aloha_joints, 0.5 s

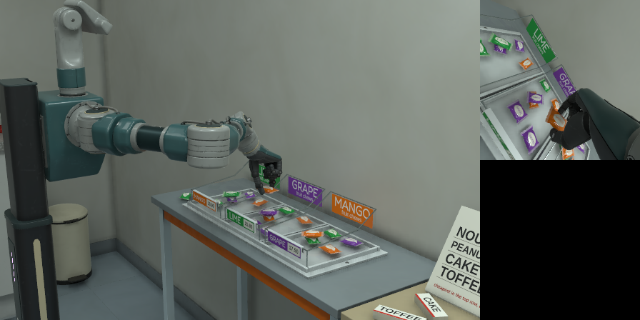R joints 93 68 -98 119 57 -60 37, 532 -229 134, 7 -19 -98, 94 34 0, 18, tips 15 24 124, 15 71 125, 7 43 68, -10 41 60, -21 40 54. Torso joints 660. Base. Camera -482 -1747 713, 50 82 -26, 85 -52 -1
[1.622, 1.185, -1.707, 2.074, 1.000, -1.050, 0.639, 0.19, 0.015, 0.024, 0.124, 0.015, 0.071, 0.125, 0.007, 0.043, 0.068, -0.010, 0.041, 0.060, -0.021, 0.040, 0.054, 0.660, 0.000, 0.000, 0.000]

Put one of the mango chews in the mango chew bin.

[1.560, 1.421, -1.747, 1.908, 1.001, -0.893, 0.529, 0.03, 0.015, 0.028, 0.123, 0.016, 0.067, 0.124, 0.007, 0.043, 0.069, -0.010, 0.041, 0.060, -0.021, 0.040, 0.054, 0.663, 0.000, 0.000, 0.000]
